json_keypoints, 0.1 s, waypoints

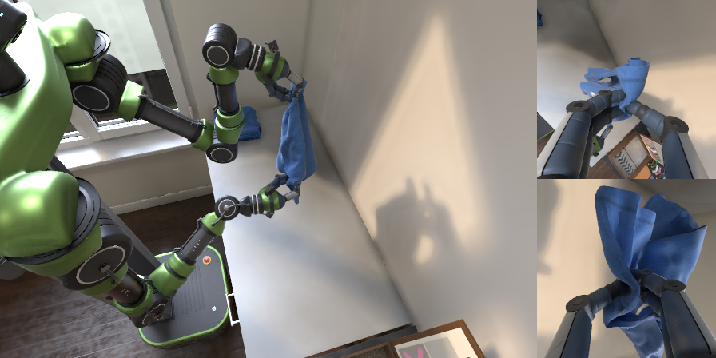R 563 0 1123, 85 51 -15, -53 82 -21, 0, tips 0 -5 141, 12 7 144, -12 7 144. L 573 120 1374, 56 1 -83, 73 -48 48, 0, tips 0 7 142, 12 -8 145, -12 -7 144. Base. Camera 342 -490 1925, 15 54 -83, 97 -25 1
{"right": {"points": [461.4, -60.7, 1141.9, 568.4, -7.9, 1125.5, 557.8, 8.5, 1121.4], "thumb": [0.0, -4.8, 141.4], "index": [11.5, 6.5, 144.1], "middle": [-11.5, 7.3, 144.4]}, "left": {"points": [506.6, 118.6, 1474.1, 580.5, 114.8, 1379.1, 565.8, 124.3, 1369.4], "thumb": [0.0, 6.5, 141.8], "index": [11.5, -8.1, 144.5], "middle": [-11.5, -6.7, 144.2]}, "base": [0.0, 0.0, 0.000]}

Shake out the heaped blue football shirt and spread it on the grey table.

{"right": {"points": [462.8, -76.1, 1169.5, 567.8, -23.8, 1142.5, 556.7, -8.0, 1137.2], "thumb": [0.0, 8.2, 134.4], "index": [11.5, -3.5, 139.7], "middle": [-11.5, -4.4, 139.3]}, "left": {"points": [506.0, 123.6, 1469.4, 579.7, 120.0, 1374.3, 565.0, 129.5, 1364.7], "thumb": [0.0, -6.3, 135.5], "index": [11.5, 4.5, 138.7], "middle": [-11.5, 4.4, 139.2]}, "base": [0.0, -0.3, 0.000]}
